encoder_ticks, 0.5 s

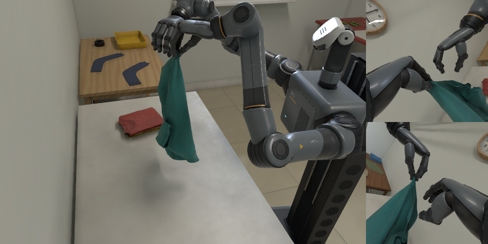R joints 88 66 -40 92 112 -54 -5, 621 -67 1309, 30 48 -83, 43 70 56, 35, tips 17 21 124, 26 72 125, 6 73 125, -15 69 121. L joints 86 39 -24 103 49 -93 40, 589 27 1345, 47 -19 -86, -80 32 -50, 0, tips 15 -40 125, 24 -53 126, 6 -52 126, -13 -48 121. Torso joints 574. Base. Camera 657 858 1671, -8 -81 -58, -100 9 2
3048,2801,1593,3097,3322,1429,1987,35,17,21,124,26,72,125,6,73,125,-15,69,121,3027,2487,1777,3225,2605,991,2509,0,15,-40,125,24,-53,126,6,-52,126,-13,-48,121,574,0,0,2048

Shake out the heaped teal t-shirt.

3048,2801,1593,3097,3322,1429,1987,42,17,18,124,26,75,125,6,76,125,-16,76,121,3027,2487,1778,3225,2606,991,2508,0,19,-65,115,23,-39,119,6,-41,121,-12,-49,121,574,0,0,2048
